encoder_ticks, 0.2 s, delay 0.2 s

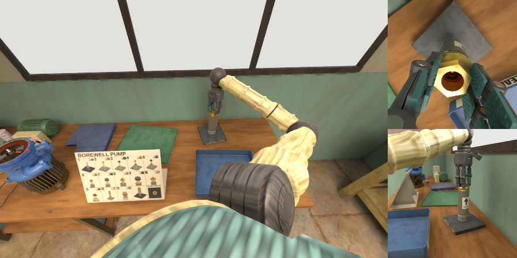R joints 144 116 49 106 71 104 96, 430 -785 233, 0 0 -100, -98 18 0, 38. Torso joints 729. Base. Head -55 45. Camera 96 -86 849, 40 -57 -72, -82 -57 -1
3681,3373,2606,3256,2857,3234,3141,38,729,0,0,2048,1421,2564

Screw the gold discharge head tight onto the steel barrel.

3695,3378,2602,3255,2851,3244,3493,56,728,0,0,2048,1422,2564
